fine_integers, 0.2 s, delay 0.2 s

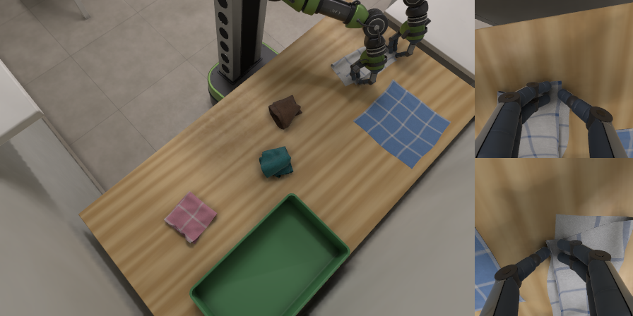R 530 -26 797, -3 1 -100, -98 20 3, 11, tips 0 -15 145, 12 13 146, -12 12 147. L 562 182 797, -2 1 -100, 96 -28 -3, 10, tips 0 15 146, 12 -12 147, -12 -12 147. Base. Camera 640 -835 1750, -22 24 -94, 72 69 1
52976,-2613,79721,19771,-24194,-399,1060,0,-1483,14534,1151,1330,14606,-1151,1245,14652,56157,18198,79735,-24944,-18695,164,984,0,1468,14556,1151,-1238,14655,-1152,-1213,14668,0,0,0

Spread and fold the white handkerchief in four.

52288,-2553,79367,19608,-23998,-768,0,0,-699,14533,1152,698,14608,-1152,443,14653,55377,18382,79265,-24727,-18535,535,7,0,608,14560,1151,-446,14660,-1151,-390,14659,0,0,0
